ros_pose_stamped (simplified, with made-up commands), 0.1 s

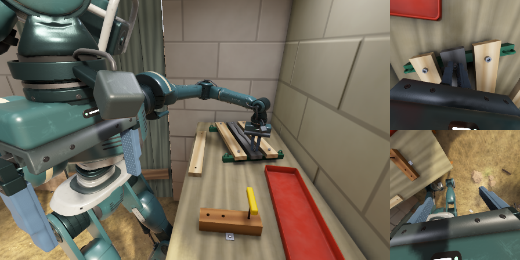R 320 -252 1160, 0 0 -100, 0 -100 0, 110. L 436 453 886, 0 1 -100, -99 -11 0, 12. Base. Camera 496 -360 1322, -38 83 -41, 91 42 0
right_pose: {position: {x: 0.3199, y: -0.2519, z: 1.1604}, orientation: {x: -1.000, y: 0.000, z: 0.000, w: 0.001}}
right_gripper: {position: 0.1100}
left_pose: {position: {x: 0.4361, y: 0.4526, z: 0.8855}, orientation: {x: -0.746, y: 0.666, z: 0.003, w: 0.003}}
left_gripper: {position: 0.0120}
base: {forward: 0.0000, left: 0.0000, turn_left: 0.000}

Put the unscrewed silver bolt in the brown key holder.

right_pose: {position: {x: 0.3200, y: -0.2519, z: 1.1606}, orientation: {x: -1.000, y: 0.000, z: 0.000, w: 0.001}}
left_pose: {position: {x: 0.4361, y: 0.4526, z: 0.8885}, orientation: {x: -0.761, y: 0.649, z: 0.004, w: 0.001}}
left_gripper: {position: 0.0000}
base: {forward: -0.0002, left: 0.0000, turn_left: 0.000}
